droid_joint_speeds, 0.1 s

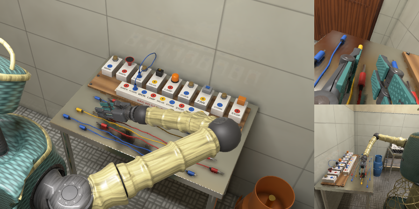R joints 98 38 54 113 27 -20 49, 635 81 905, -3 94 -33, 100 3 0, 30. Torso joints 650. Base. Camera -319 -665 2198, 62 30 -72, 47 -88 4

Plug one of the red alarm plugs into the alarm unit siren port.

[-0.02, -0.02, 0.00, -0.04, 0.00, -0.03, 0.00, 0.73, 0.000, 0.000, 0.000, 0.00]
